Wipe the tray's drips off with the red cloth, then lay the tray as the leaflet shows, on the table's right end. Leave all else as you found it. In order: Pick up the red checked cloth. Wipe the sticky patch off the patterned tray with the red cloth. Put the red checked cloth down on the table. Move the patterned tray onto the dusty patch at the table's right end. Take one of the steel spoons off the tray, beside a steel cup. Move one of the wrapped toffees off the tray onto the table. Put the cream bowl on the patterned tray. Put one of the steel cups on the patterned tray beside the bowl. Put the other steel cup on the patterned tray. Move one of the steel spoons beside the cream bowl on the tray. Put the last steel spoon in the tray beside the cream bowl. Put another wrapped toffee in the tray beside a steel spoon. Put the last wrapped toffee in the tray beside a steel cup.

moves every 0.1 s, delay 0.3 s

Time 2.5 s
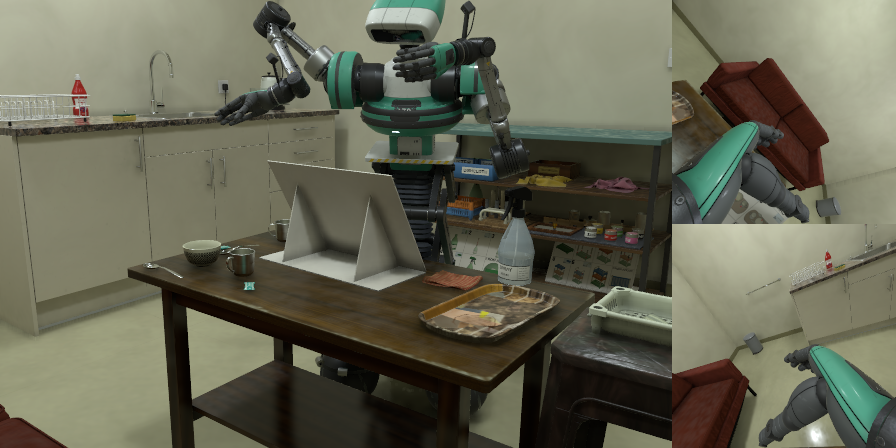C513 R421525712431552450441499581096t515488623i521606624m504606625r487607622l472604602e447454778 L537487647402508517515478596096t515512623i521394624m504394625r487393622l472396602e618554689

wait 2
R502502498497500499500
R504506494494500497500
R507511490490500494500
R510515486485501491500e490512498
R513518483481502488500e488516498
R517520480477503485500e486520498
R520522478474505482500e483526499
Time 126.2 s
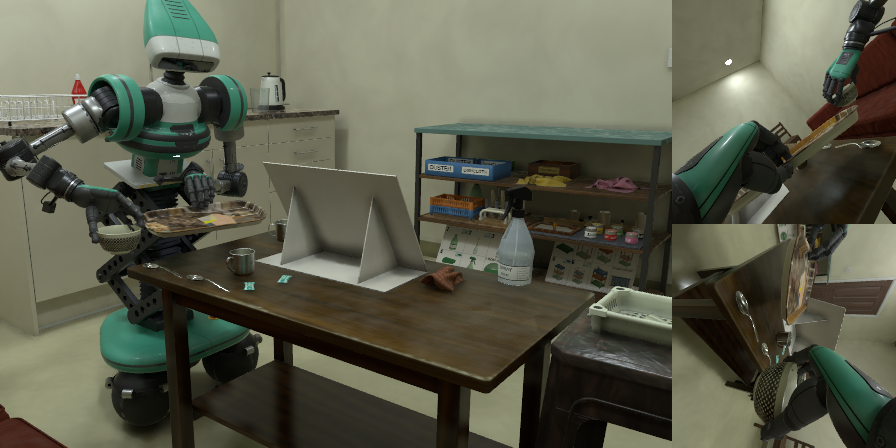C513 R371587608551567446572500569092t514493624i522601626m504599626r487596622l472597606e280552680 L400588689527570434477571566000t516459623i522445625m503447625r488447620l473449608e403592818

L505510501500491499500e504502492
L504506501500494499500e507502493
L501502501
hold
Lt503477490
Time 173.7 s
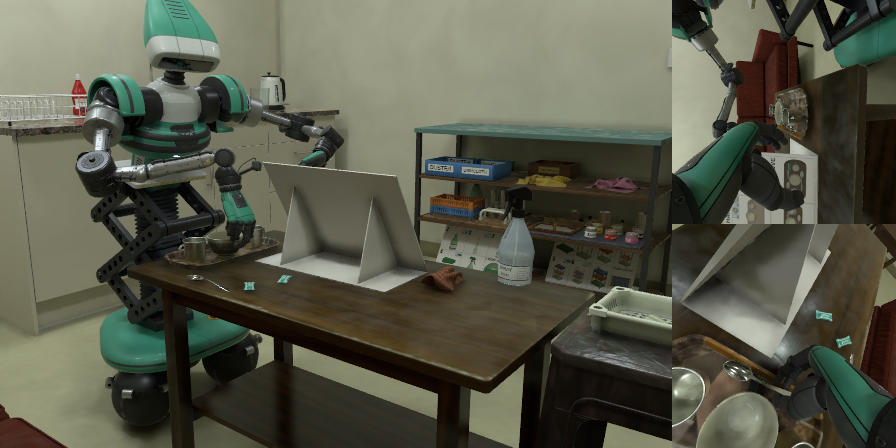C513 R432602661469590529567543440013t515533625i524560625m506561625r490540566l479539559e344559657 L478584724519574436596500529070t515496625i524411626m506411626r490460566l478461559e464543837

R491476465493522502500e502487493
R495482459492525503500e507489496
R501488453491526503500
R505493450491526503500
R507499450490526503500
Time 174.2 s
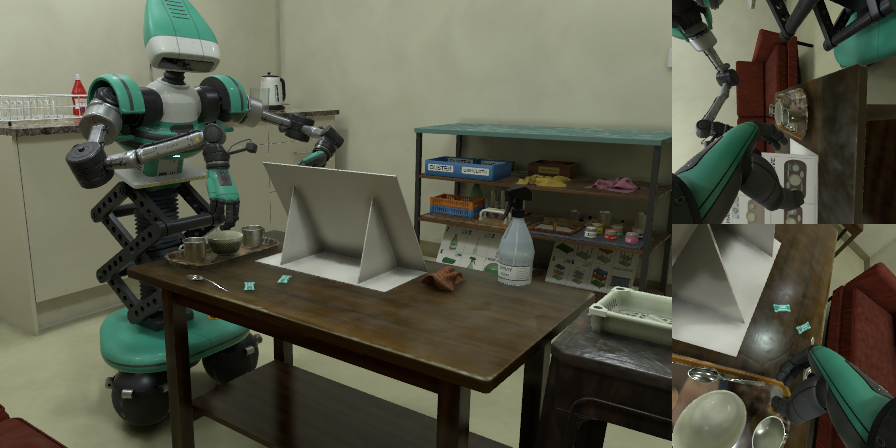C513 R426587649475592529547538420022t515529625i524565625m506565625r490540566l479539559e342552653 L478584724519574436596500529070t515496625i524411626m506411626r490460566l478461559e465543837

R507502452490526502500
R506506458490526502500
R504511465490526502500
R502518472490526503500
R500523478490526502500
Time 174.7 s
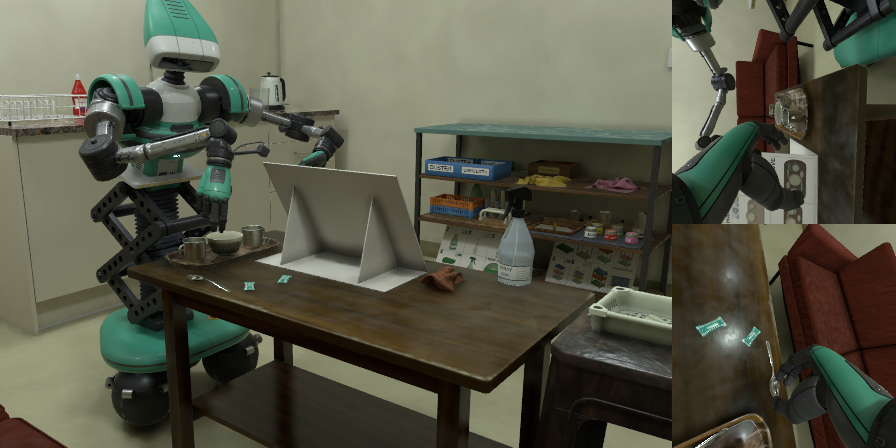C513 R428584624483595525504526403022t515529625i524565625m506565625r490540566l479539559e352547653 L478584724519574436596500529070t515496625i524411626m506411626r490460566l478461559e464543837

R498526484490525502500
R497527489490523502500
R498523492492520502500
R498519494494516502500
R499513495495511501500
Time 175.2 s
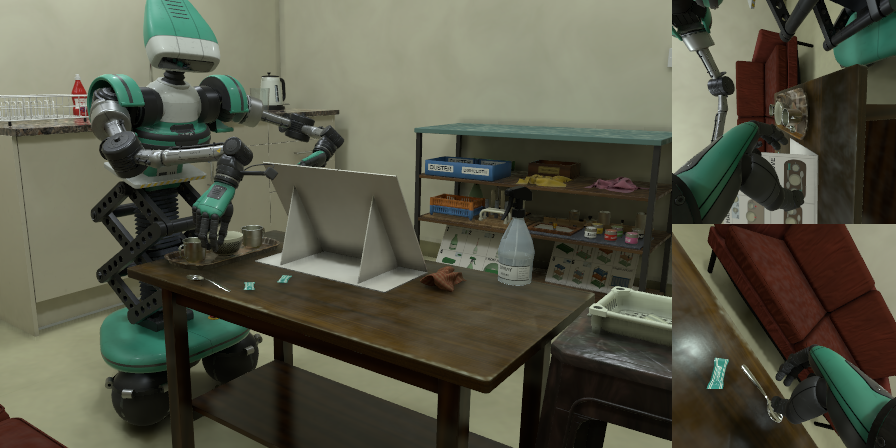C513 R429593610489598516459510409022t515529625i524565625m506565625r490540566l479539559e365547658 L478584724519574436596500529070t515496625i524411626m506411626r490460566l478461559e464543837

R498509497497507501500
R499504499498504500500
hold
hold
hold
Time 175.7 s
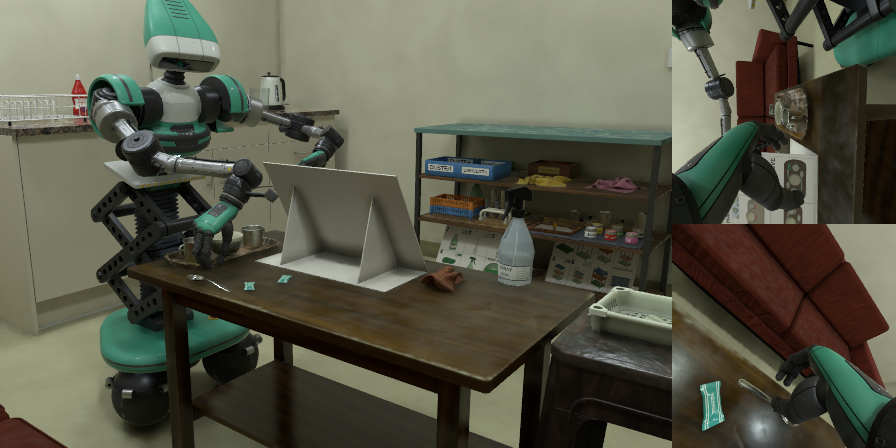C513 R428603607489599510437500422022t515529625i524565625m506565625r490540566l479539559e374546663 L478584724519574436596500529070t515496625i524411626m506411626r490460566l478461559e464543837

R499503500
R499507501
R499512501
R498515502
R497519502
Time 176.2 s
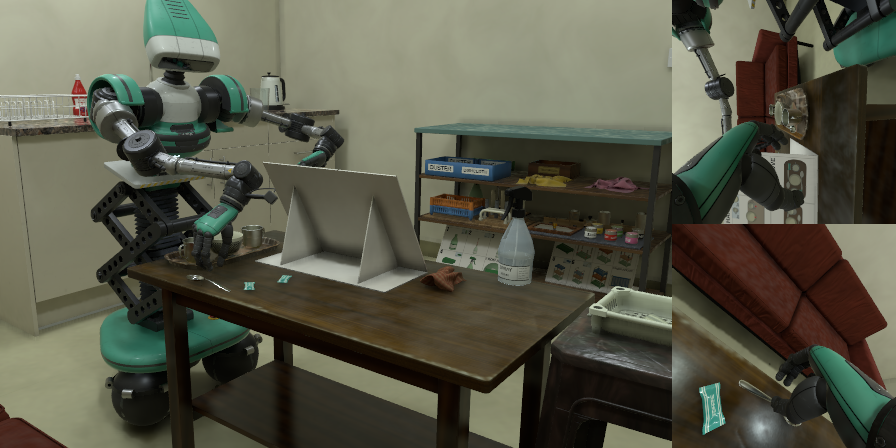C513 R428604607489599509436500423022t515529625i524565625m506565625r490540566l479539559e374546664 L478584724519574436596500529070t515496625i524411626m506411626r490460566l478461559e464543837

R497520502
R498516502
R499512501
R499507501
R500504500
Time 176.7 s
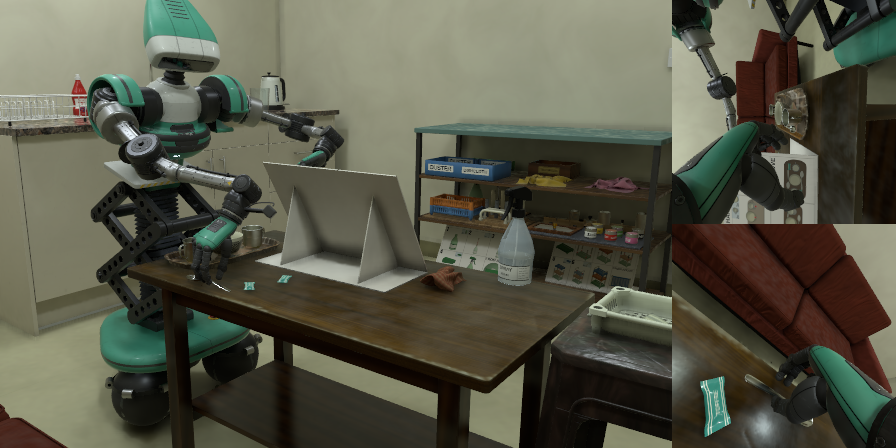C513 R427612608489599509436500423022t515529625i524565625m506565625r490540566l479539559e375549665 L478584724519574436596500529070t515496625i524411626m506411626r490460566l478461559e464543837

hold
hold
hold
Rt501507500i500496501m500495500
hold
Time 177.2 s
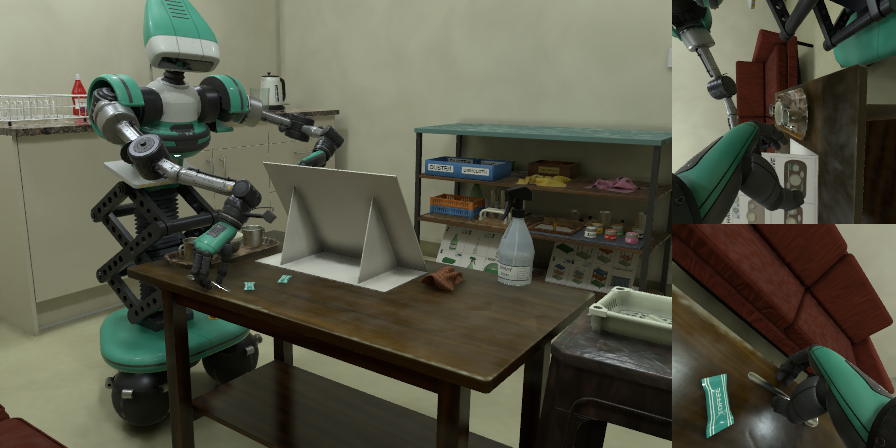C513 R427615608489599508436500423022t514528625i524565625m506565625r490540566l479539559e376550667 L478584724519574436596500529070t515496625i524411626m506411626r490460566l478461559e464543837

Ri500495500m500495500
Rt500506500i500493500m500495500
Rt500505500i500492499m500495500
Rt500505500m500495500
R500504502t500501499i500493499m500494499
Rt500506498i499496499m500498499
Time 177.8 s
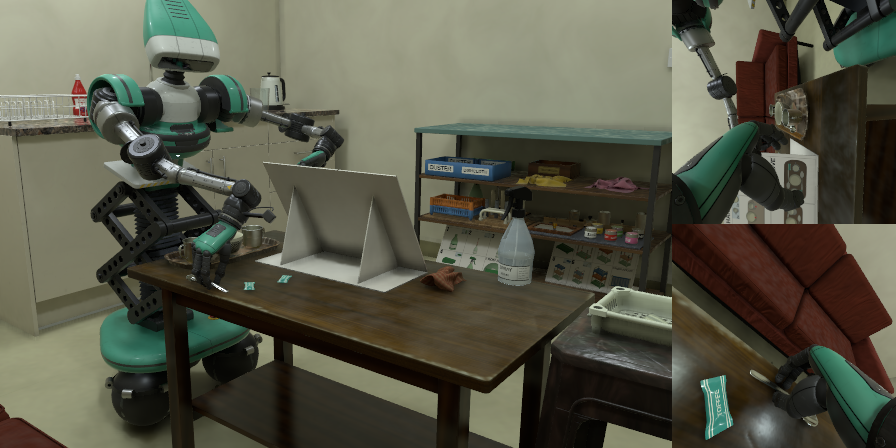C513 R427614607489599508436499423010t515536625i524561626m506559626r490540566l479539559e376550667 L478584724519574436596500529070t515496625i524411626m506411626r490460566l478461559e464543837

Rt501511496i499495498m500498498r500500497l500501498
Rt501513496l501500497
Ri499494498m500496498l501501497
Rt501510497r500500497l501501498
Rl500500498
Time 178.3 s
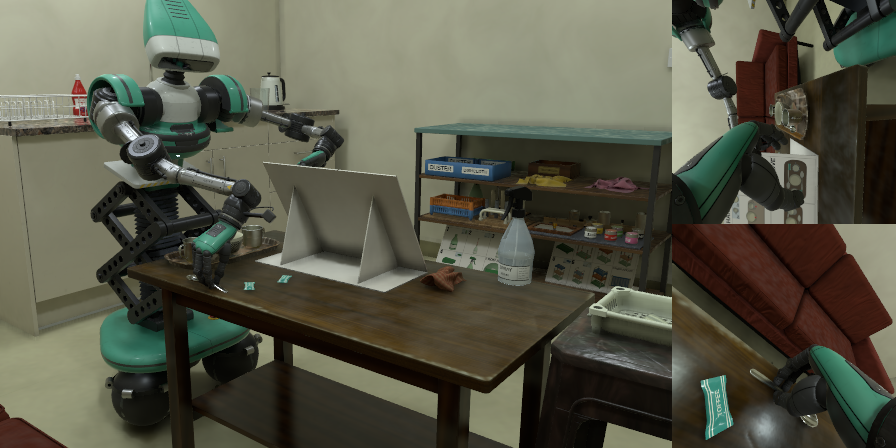C513 R427614607489599508436499423005t515537625i524557626m506556626r490540565l479539559e376550666 L478584724519574436596500529070t515496625i524411626m506411626r490460566l478461559e464543837

Rr500500497l500500498
hold
R500503502m499495498r499500497l500501498
R500502502
R500499501501499500500
R500494501r500501498l500501498
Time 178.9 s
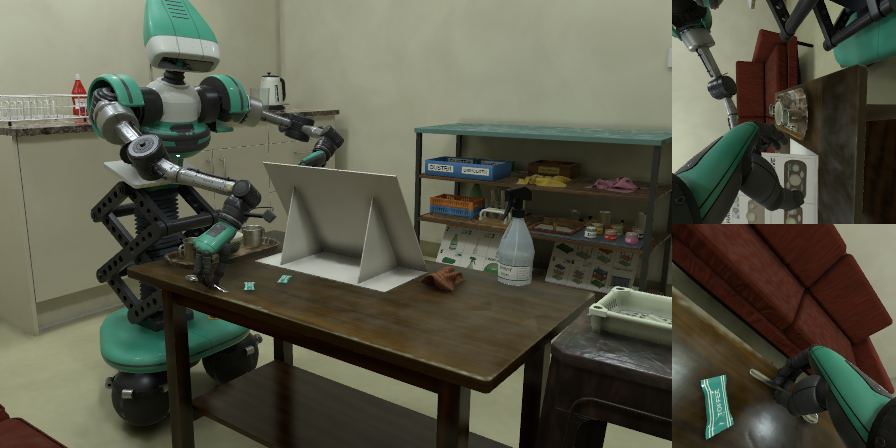C513 R427614607489599508436499423004t515538625i525558626m507557626r491540560l479540554e376550666 L478584724519574436596500529070t515496625i524411626m506411626r490460566l478461559e464543837

R500488503499497500500e488500491
R500483505497495501500e481503488
R498482508495491501500e474507487
R498482511493487501500r500502499e470509487
R498481515490483501500
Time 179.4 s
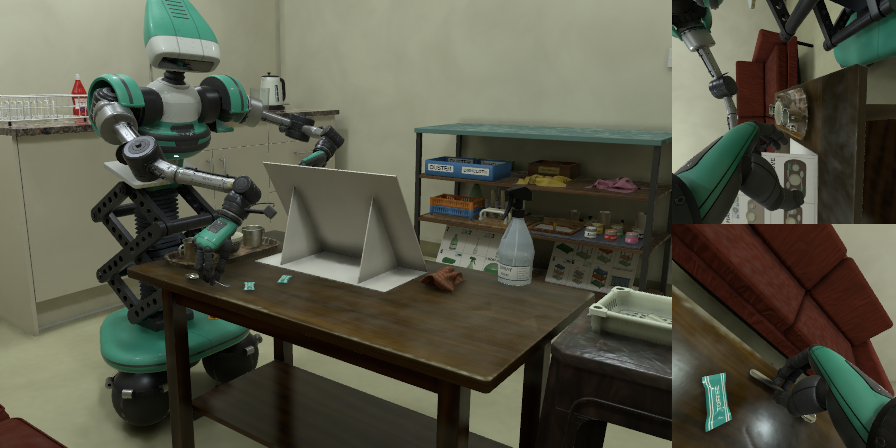C513 R427611608489599507438498421004t515538625i525557626m506557626r490541557l478541551e373550665 L478584724519574436596500529070t515496625i524411626m506411626r490460566l478461559e464543837

R497484519487480502500
R497485520486478502500
R497486521486477502500
R497486521486476502500
R497486521486476502500
